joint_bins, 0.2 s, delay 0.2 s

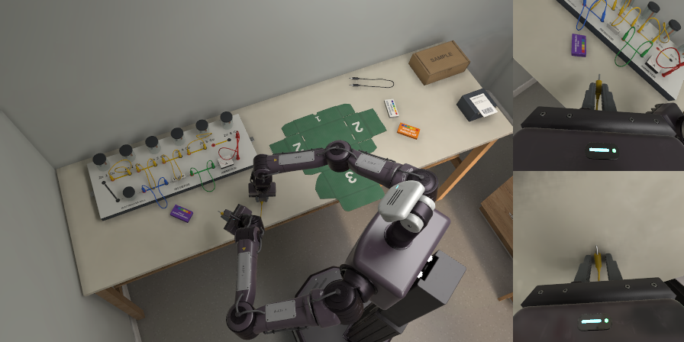R joints 72 2 -95 42 -72 -8 -1, 572 -41 872, 0 0 -100, -76 -65 0, 27. L joints 62 46 -84 101 -31 -51 -56, 613 141 983, 73 -4 -68, 12 -98 18, 11. Torso joints 837. Base. Camera 120 561 2612, 28 -36 -89, -78 -62 0

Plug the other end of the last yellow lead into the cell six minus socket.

128 126 127 124 128 129 127 0 128 128 128 128 128 128 128 0 128 128 128 128
